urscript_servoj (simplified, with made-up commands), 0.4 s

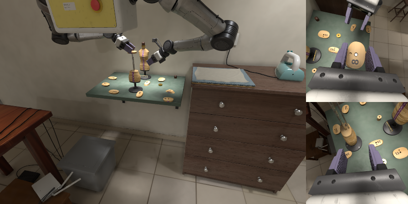R joints 27 57 -68 121 71 -27 149, 358 -131 1046, 20 79 -59, 97 -25 0, 53. L joints 46 41 -78 125 65 -40 164, 347 2 1125, 1 -81 -58, -100 -1 0, 43. Torso joints 573. Base. Camera -642 -407 1340, 83 23 -51, 25 -97 -3
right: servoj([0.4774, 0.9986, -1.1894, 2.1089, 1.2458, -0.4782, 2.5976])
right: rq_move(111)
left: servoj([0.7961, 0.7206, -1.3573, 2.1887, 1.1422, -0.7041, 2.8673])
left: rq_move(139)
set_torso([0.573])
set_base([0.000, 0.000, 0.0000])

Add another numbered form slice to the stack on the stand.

left: servoj([0.7816, 0.7188, -1.3611, 2.1769, 1.1324, -0.6938, 2.8582])
left: rq_move(154)
set_base([0.000, 0.000, 0.0001])
